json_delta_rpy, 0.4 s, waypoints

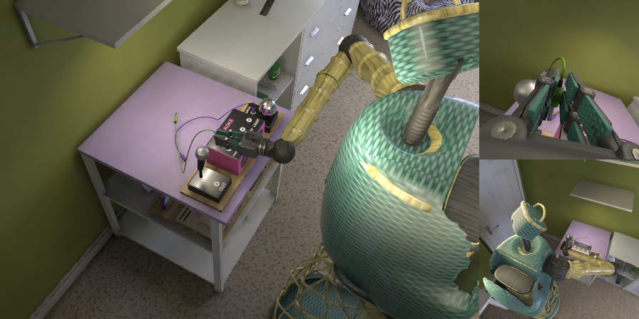R 633 -111 272, 98 19 -11, 19 -98 2, 13. Base. Camera 51 759 1496, 31 -53 -79, -85 -52 2

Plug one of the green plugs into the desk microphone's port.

{"arm": {"position": {"x": -46.6, "y": 42.4, "z": -75.5}, "rotation": {"roll": 2.7, "pitch": -10.8, "yaw": -6.5}, "grip": 0.06}, "base": {"forward": -0.1, "left": 0.0, "turn_left": 0.0}}
